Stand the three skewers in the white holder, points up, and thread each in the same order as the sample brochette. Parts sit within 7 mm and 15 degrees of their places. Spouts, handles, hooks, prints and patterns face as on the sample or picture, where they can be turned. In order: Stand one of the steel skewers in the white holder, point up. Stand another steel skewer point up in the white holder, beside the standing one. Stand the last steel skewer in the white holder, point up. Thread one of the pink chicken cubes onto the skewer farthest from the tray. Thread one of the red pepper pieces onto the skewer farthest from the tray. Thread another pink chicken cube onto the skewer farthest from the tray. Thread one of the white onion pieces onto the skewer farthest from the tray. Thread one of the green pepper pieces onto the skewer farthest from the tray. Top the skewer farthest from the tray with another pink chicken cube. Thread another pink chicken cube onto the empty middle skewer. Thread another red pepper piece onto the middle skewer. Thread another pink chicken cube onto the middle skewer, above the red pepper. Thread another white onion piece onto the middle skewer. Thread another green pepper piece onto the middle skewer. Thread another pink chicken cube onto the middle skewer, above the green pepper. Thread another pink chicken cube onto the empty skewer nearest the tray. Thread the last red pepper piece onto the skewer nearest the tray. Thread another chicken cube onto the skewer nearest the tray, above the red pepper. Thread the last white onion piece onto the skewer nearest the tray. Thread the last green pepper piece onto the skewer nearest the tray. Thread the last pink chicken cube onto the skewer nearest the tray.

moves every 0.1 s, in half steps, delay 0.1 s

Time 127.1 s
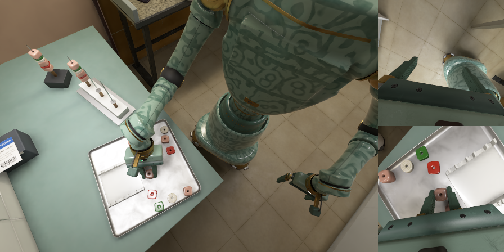C565 R473660275506590456401500487028e488636365 L615686270500600500415500553110e670634316

Re505504497
R500500500500500500494
R500494500
R500468500
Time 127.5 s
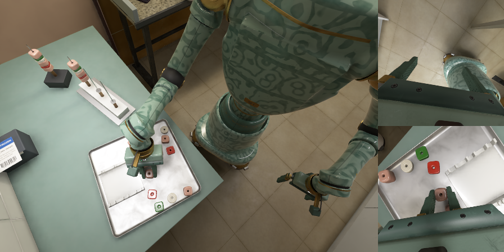C565 R473660276506590456401500487027e489636365 L615686270500600500415500553110e670634316

R500440504
R492426524500506500500e484488495
R484424547500514500500e479492511
R477430568502518499500e469492532
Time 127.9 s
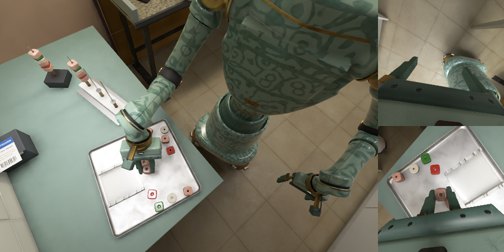C565 R471645281503589455400499492027e485634365 L615686270500600500415500553110e670634316

R474438579502522499500e459490546
R471444583502524499500e446480560
R470446585502524499500e422460579
R472444585501522497500e417446586
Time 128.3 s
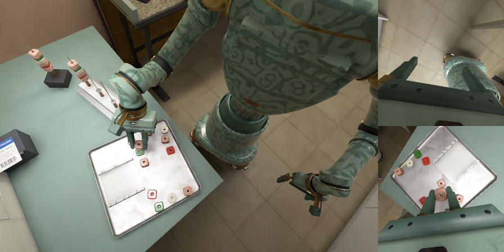C565 R466633296496590456400499507027e478632373 L615686270500600500415500552110e670634316

R472444585501522497500
R472444585502524499500
R472444585502524499500
R467446585502524499500e463436585
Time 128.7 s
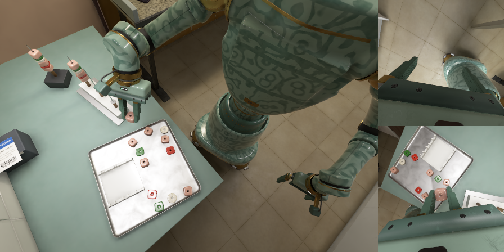C565 R459621315489590457403500525027e462619392 L615686270500600500415500552110e670634316

R462452583501524497500e477442582
R452458581502526499500e489452582
R441466582500526500500e503462575
R431476579500526500500e514482561
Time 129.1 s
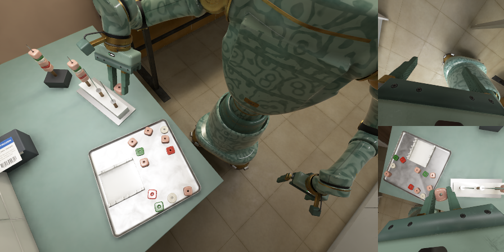C565 R450611333482590460409500542027e456607410 L615686270500600500415500553110e670634316

R426486570502526499500e517500541
R431494554503524501500
R443500541501518502500
R466502525501510502500
